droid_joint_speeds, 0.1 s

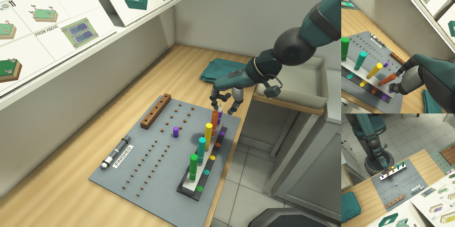R joints 2 16 132 -6 0, 523 2 991, 1 0 -100, 100 -3 1, 15, tips 15 26 125, 15 69 126, 6 43 74. Torso joints 682. Camera 433 451 1383, 38 -62 -68, -87 -49 -4

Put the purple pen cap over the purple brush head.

[-0.07, 0.07, -0.21, 0.14, 0.02, 0.84, 0.001, -0.021, 0.000, 0.000, 0.018, 0.000, 0.000, 0.000, 0.000, 0.001]
